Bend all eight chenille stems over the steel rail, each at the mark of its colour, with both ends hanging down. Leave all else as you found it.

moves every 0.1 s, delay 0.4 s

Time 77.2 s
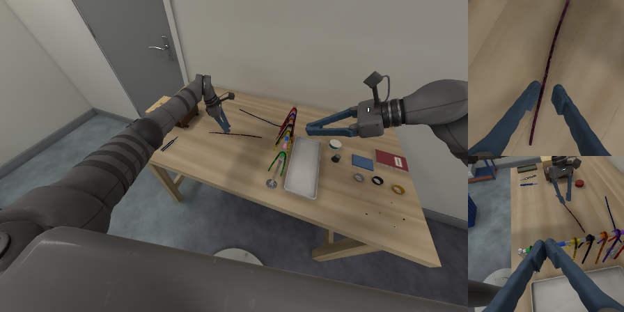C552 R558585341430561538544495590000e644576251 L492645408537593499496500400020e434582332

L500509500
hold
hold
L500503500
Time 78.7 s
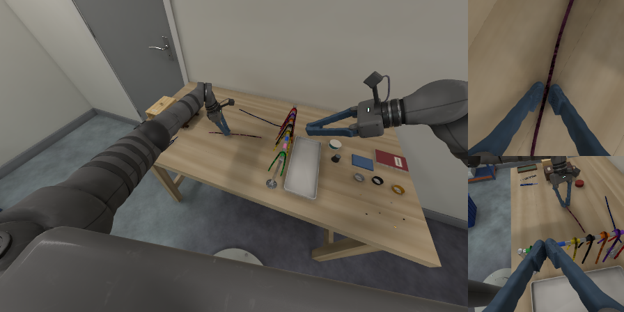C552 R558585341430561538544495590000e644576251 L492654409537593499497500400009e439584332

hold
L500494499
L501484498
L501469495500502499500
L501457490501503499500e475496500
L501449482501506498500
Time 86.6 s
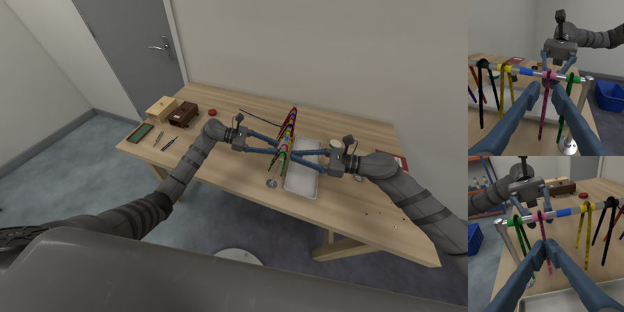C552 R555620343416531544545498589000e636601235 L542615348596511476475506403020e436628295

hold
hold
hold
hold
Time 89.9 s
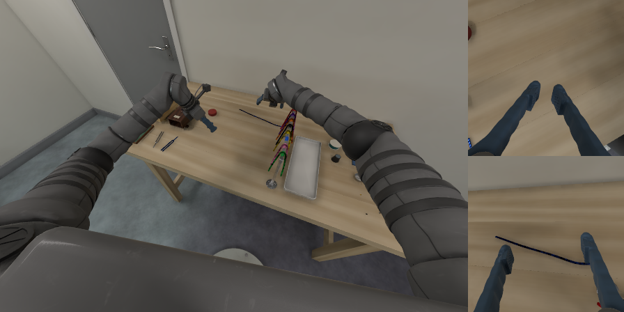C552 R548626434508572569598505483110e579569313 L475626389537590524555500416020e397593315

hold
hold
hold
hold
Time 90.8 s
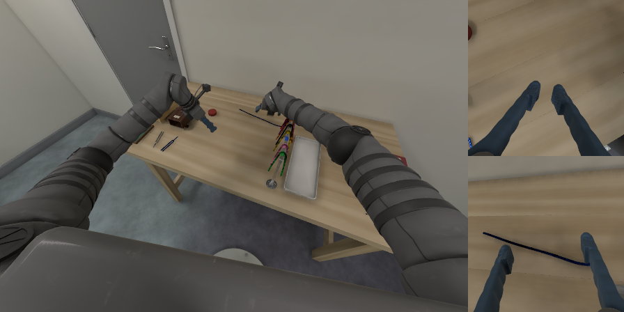C552 R548636435508572569598505483110e572573314 L474626390537590524555500417020e397593315

Re496483503
Re494483503
Re493484503
hold
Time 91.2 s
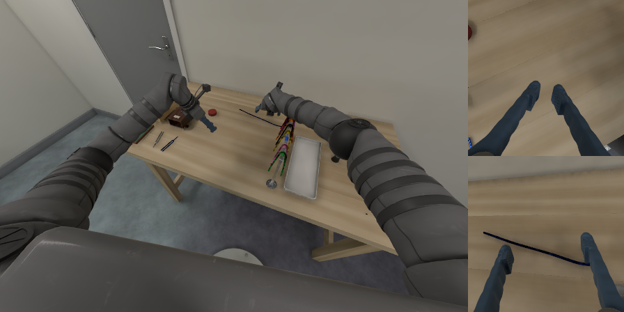C552 R548637435509571569598505483110e571568315 L474626390537590524555500417020e397593315

hold
hold
hold
R500505500
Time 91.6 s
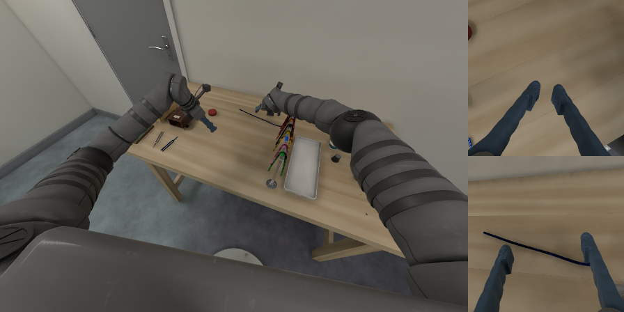C552 R548637435508572569598505483110e570563316 L474626390537590524555500416020e397593315

R500511500
R499518499
R498522499
R498526499
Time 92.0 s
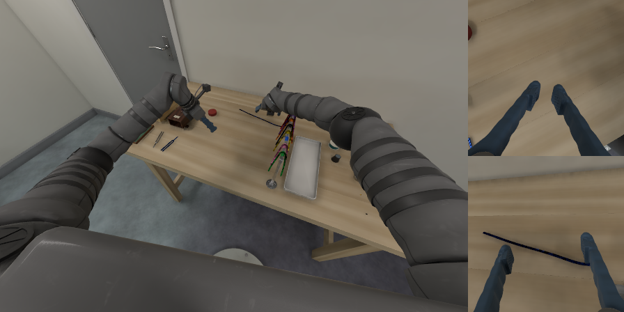C552 R548637435508572569598505483110e569562316 L475626390537590524555500416020e397593315

R499526500
R499524500
R499519500
R500514500
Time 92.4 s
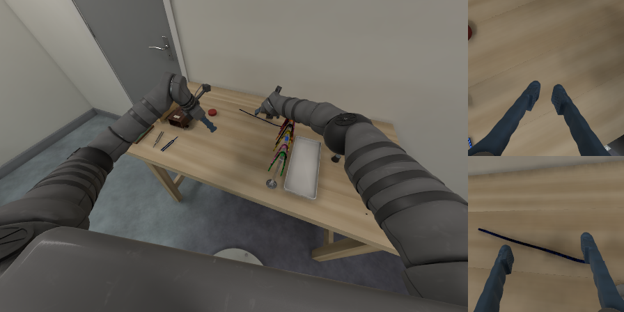C552 R548642435508572569598505483110e567566316 L474626390537590524555500417020e397593315

R500510500
R500506499499500500500
R498503497497499500500
R495502493494498501500
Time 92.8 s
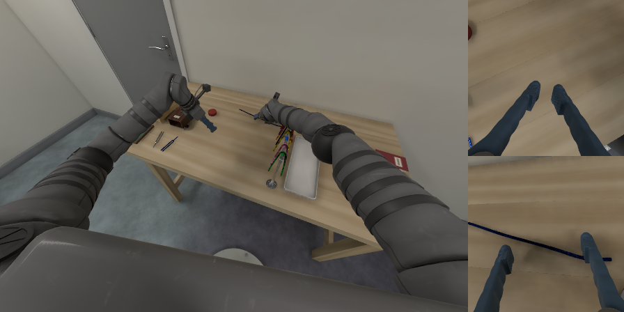C552 R548650435508572569598505483110e562573314 L475626390537590524555500417020e397593315

R492502488491498502500
R487502481488497502500
R482503475484495503500
R477503468482493503500
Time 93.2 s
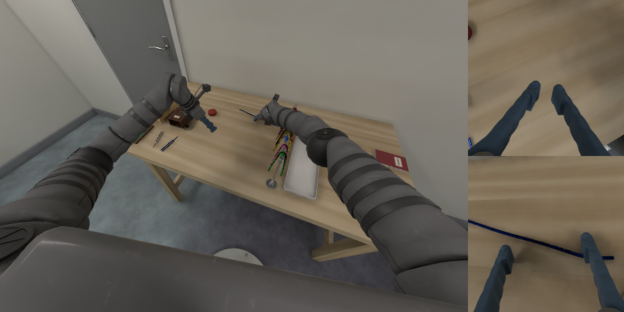C552 R547652435508573568598505483110e559575314 L474626390537590524555500416020e397593315

R473503464480493503500
R470503463482493502500
R467502465486493501500
R465502467491493501500
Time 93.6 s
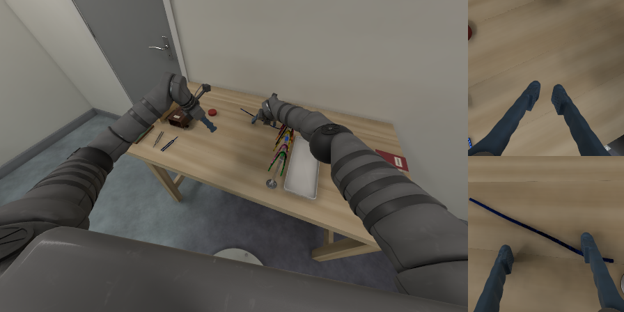C552 R543652428504582557599504487110e560573315 L474626390537590524555500416020e397593315

R464501470496493501500e513482503
R463501473498494501500
R461500476499494501500
R463501481499494501500
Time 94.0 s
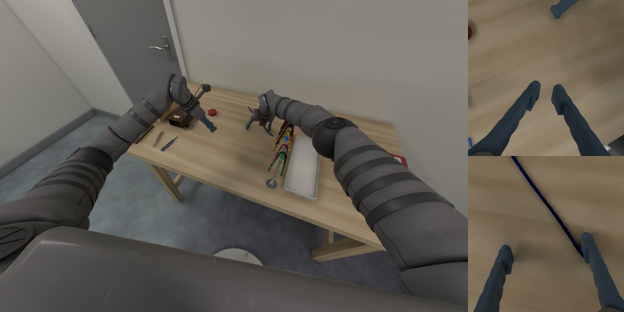C552 R533653417498592540600505495110e561569315 L475626390537590524555500416020e397593315

R467500486499495501500
R478495492
R487490496
R497482500
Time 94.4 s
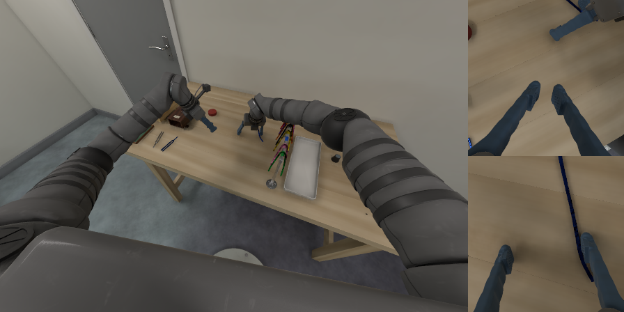C552 R520653408495592538600504504110e564563316 L474626390537590524555500416020e397593315

R501479501
R501483500
hold
R500497500
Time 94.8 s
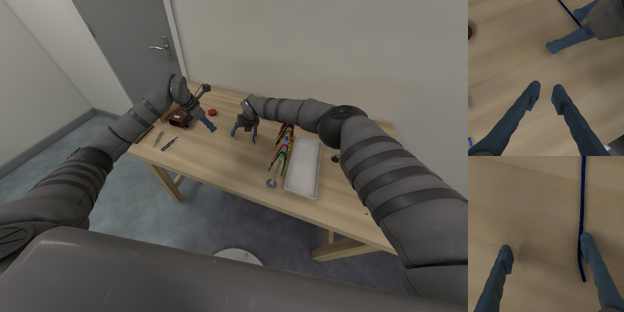C552 R513651405493593537600505507110e562561317 L475626390537590524555500416020e397593315

hold
hold
R500488500500499500460
R501475499500499500460
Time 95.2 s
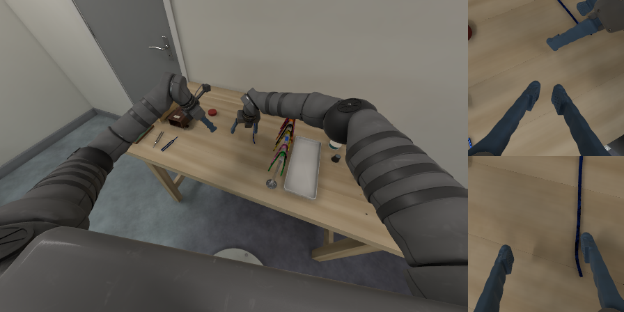C552 R514646405493593537600505507110e563557317 L475626390537590524555500416020e397593315

R503457496502496501460
R505446493504493502460
R507439488506487503460
R509437484508484503460 L501500500
R511439479509481504460 L504500503500498500500
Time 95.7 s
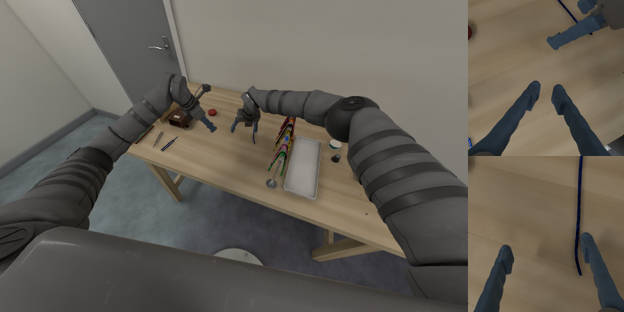C552 R513643405493593537600505507105e564555317 L475626390537590524555500416020e397593315

R515441475510480504475 L510501506500496500500e507496506
R518444470510479505500 L517501510500493501500e511493511
R521447467510479505500 L524502513500491501500e516490515
R523451463510479505500 L532502518500487500500e523488519
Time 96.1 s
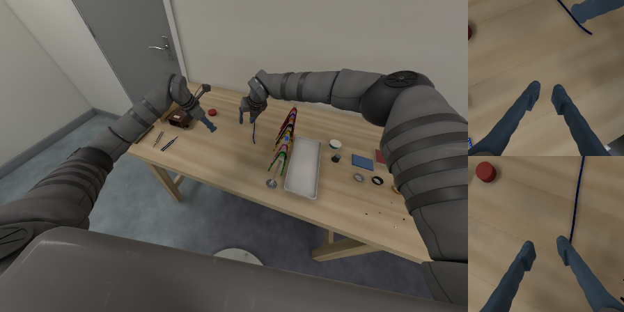C552 R515624402486590542598507519025e578541315 L475626390537590524555500416020e397593315

R526455461510480504500 L539503522500484500500e530486522
R529459458510480504500 L543505524500482500500e536484524
R532463457509480504500 L545506525501481500500e540482524
R535469455509479504500 L545508525501481500500e543481523
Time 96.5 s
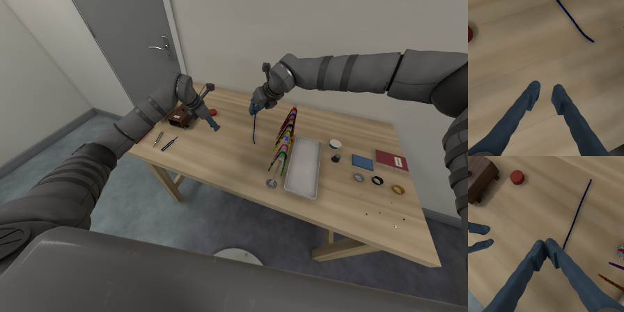C552 R521605393471583548590507542000e599531306 L479627392535590526560500420020e400591318

R538474454510479504500 L546509524501481500500e547481521
R541480454510479505500 L545511523501481500500e551481519
R544486455510479505500 L545513523501481500500e554481516
R547494457510479505500 L544516522501481500500e558482513
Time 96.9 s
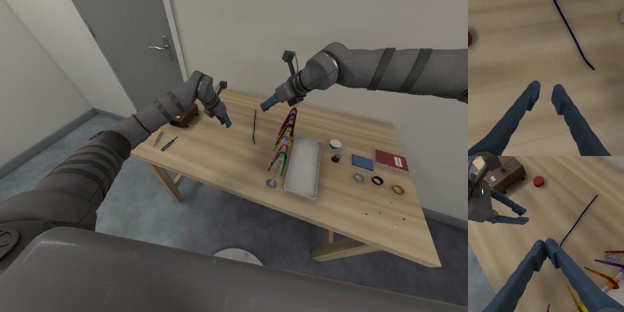C552 R530590379457576549578504562000e619528291 L493628400529590532575499434020e412586326

R549502460509480504500 L544520520500481500500e562483508
R545508468507485503500 L542524517500481500500e566487503
R537511477 L539527515501482500500e568490498
R523509487 L532527511501484500500e560494494
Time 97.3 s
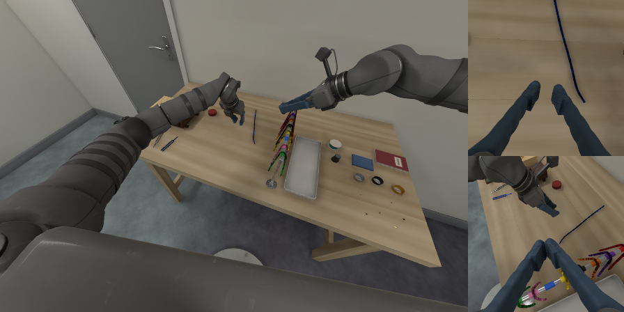C552 R544583364442568546561499579000e637534272 L508632408521590538588500452020e428579332

L524524507501487500500
L514515503501492500500
R501501500 L507508501
hold
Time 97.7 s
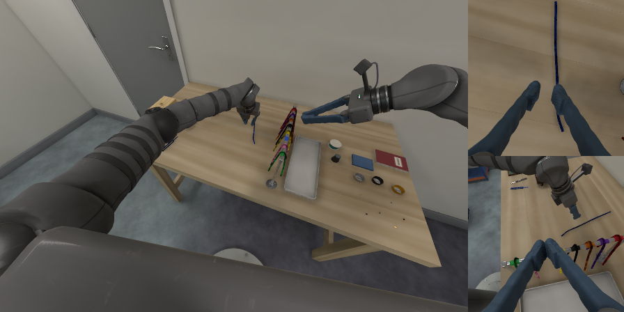C552 R558584352432562540546493588000e646543255 L523639414512590541596499472020e450574334

hold
hold
hold
L500509499
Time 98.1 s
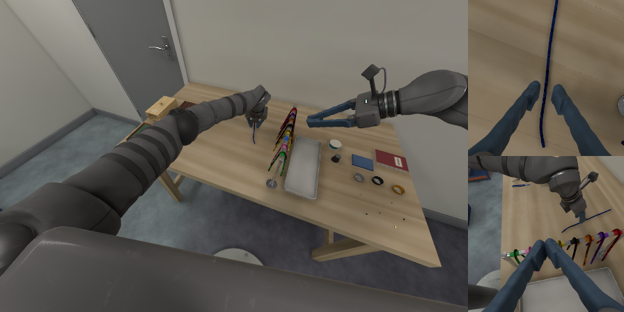C552 R561585351432561540545493589000e647545252 L529645416507590543599500483020e463574332

L500517499
L500521499500501500500
L500519500
L500514500
L501509500
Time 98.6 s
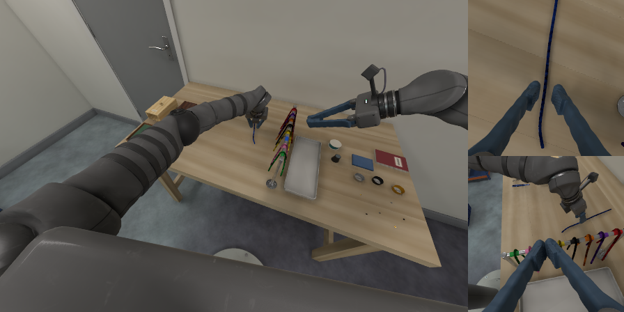C552 R561585351432561540545493589000e647545252 L529646416507590543599500483020e464574332

hold
hold
hold
L500503500500500500490
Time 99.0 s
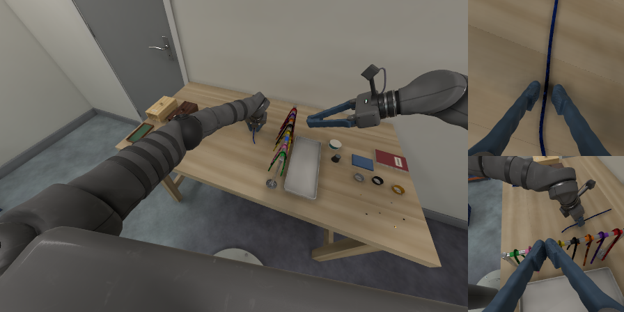C552 R561585351432561540545493589000e647545252 L529653416508590543598500483020e466578330

L500503500500500500490
L500503500500500500490
hold
hold
L500503500500500500490
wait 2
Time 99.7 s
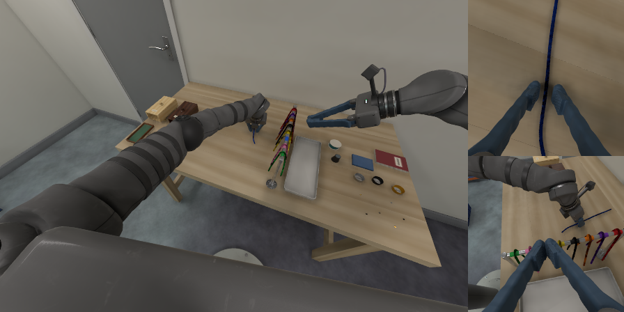C552 R561585351432561540545493589000e647545252 L529653416508590543598500483017e466578330

hold
L500493500
L498482499e489486507
L495468498500501500500e477478512
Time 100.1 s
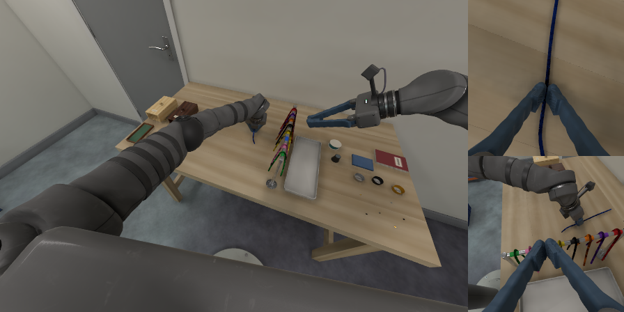C552 R561585351432561540545493589000e647545252 L529654416508590543598500483002e466578330

L491459497500503500500
L489460495500510500500
L488464495501517500500
L489468494502521500500
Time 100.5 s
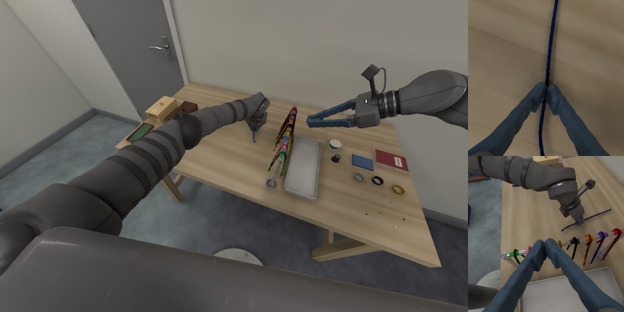C552 R561585351432561540545493589000e647545252 L529650416508590544598500482002e465577330

L489470493502523499500
L489470492502524499500
L488472491502524500500
L487472490503524500500
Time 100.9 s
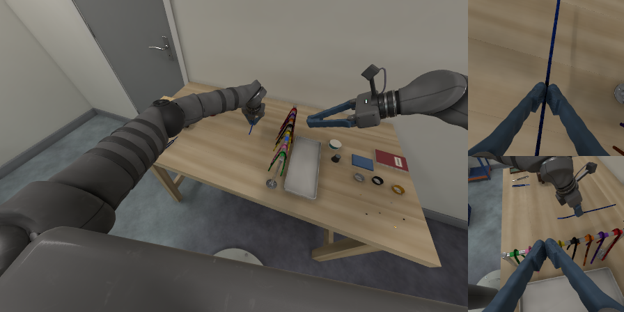C552 R561585351432561540545493589000e647545252 L525638414513589544596501470002e453569335

L487473488503524500500
L487473487502524500500
L487474486502524500500e468495496
L487475485502524500500
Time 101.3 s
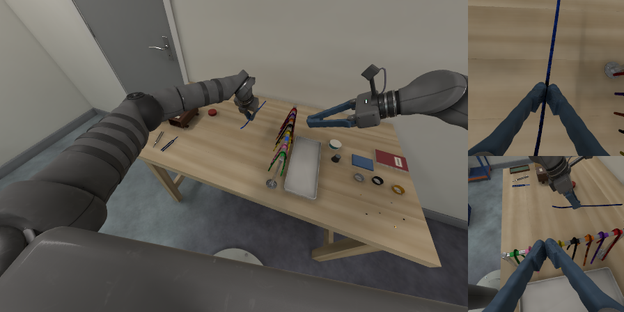C552 R561585351432561540545493589000e647545252 L522628411525588541584502446002e439565337

L486476484502524499500
L486477483502524499500
L486477481502524499500
L487479479503524500500
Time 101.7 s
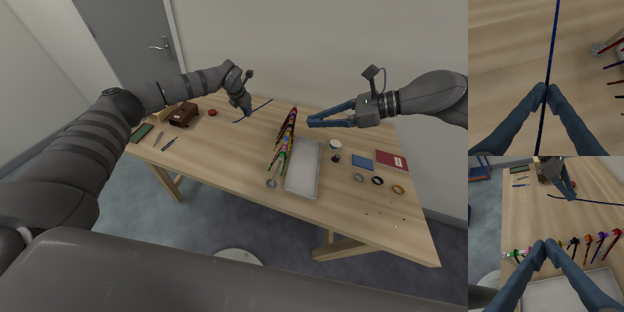C552 R561585351432561540545493589000e647545252 L517619407535586536566505425002e427562336

L487479478503524500500
L487480477503524500500
L487481476502524500500
L487484475502524500500
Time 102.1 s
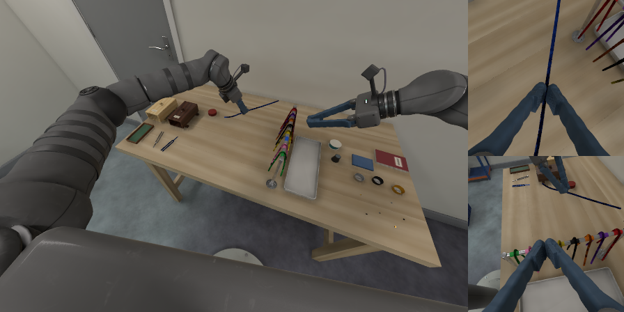C552 R561585351432561540545493589000e647545252 L513611401545585527542507410002e417560334

L488485473502524500500
L489486472502523500500
L490487471502524500500
L490488471502524500500
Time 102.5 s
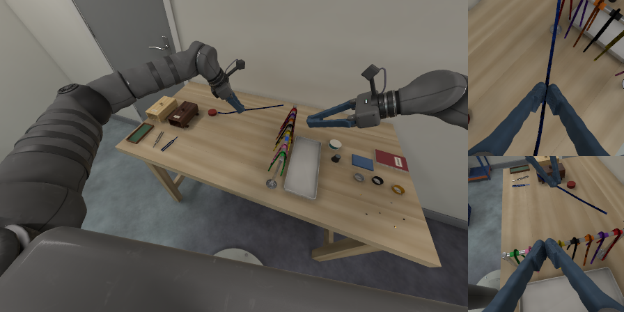C552 R561585351432561540545493589000e647545252 L508604393551584517516511402002e409557332

L491490470502523500500
L492492473502520500500
L494495478501516500500
L496497487501511500500
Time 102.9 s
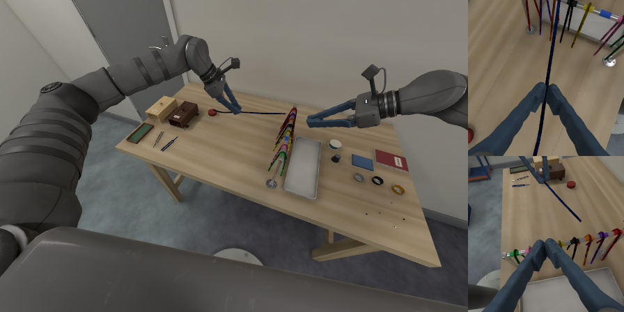C552 R561585351432561540545493589000e647545252 L504599384554584506489514402002e404555330

hold
hold
L500500500
hold
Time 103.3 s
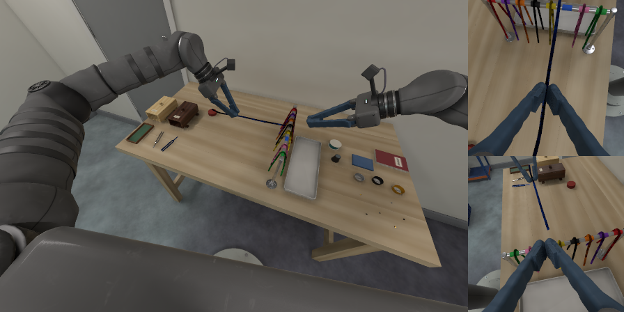C552 R561585351432561540545493589000e647545252 L502597376554584497469516406002e401553328

hold
L512500496
L525501492
L541501485
L551502481
L557504477
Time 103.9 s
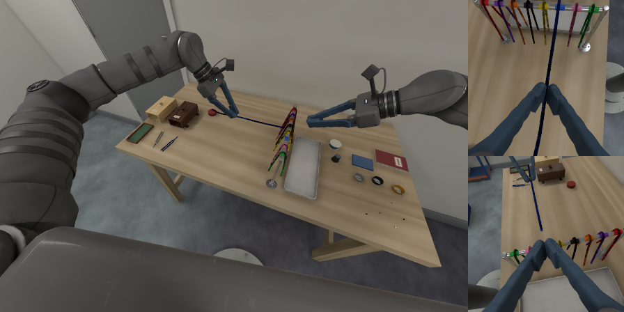C552 R561585351432561540545493589000e647545252 L501597374554584494464517408002e400553328

R500502500 L558508477
R500511500 L557514477
R499523501 L555520478
R498537501 L549524480
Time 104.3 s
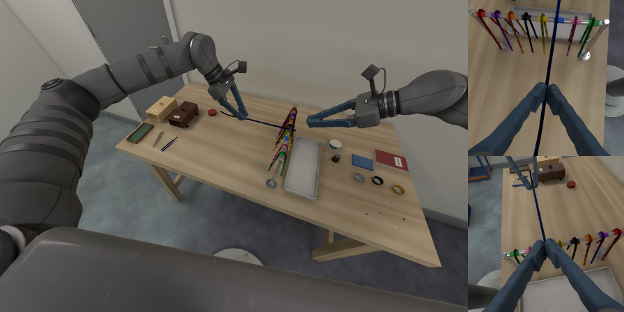C552 R561585351432562540545493589000e647545252 L512597370554584494464516408002e407553331

R497547501500500501500 L540524484500500499500
R497552501501500502500 L526518490498499494500
R498551500502500504500 L513512495496500489500
R498542500503500506500 L505507498494500484500
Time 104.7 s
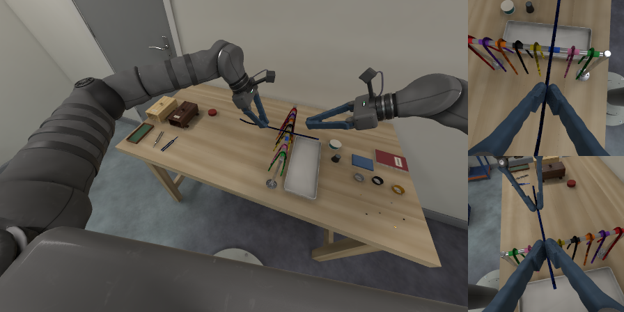C552 R561588351432562539545493589000e647546253 L532601363553584494464516408002e420555335

R498532501503500507500 L501506499493500482500
R496525502503501507500 L501506500492500481500
R493520503503501507500 L501506500492500480500
R490518503503500507500 L501506500492500480500
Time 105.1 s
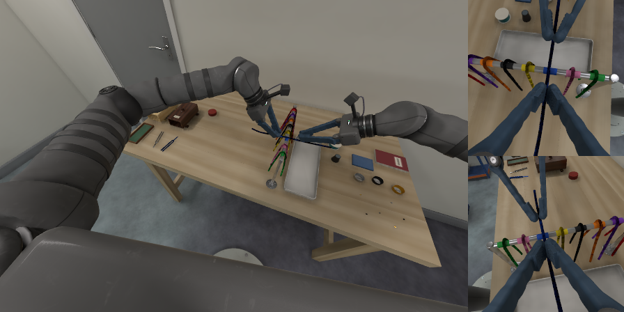C552 R560605351430560540545494589000e647552254 L542608358557582493465516408002e426562336

R489515504503500508500 L501506499492500480500
R489512505503500508500 L501506500493500480500
R489510505503500508500 L502506500492499480500
R489508505503500507500 L502506500492499480500
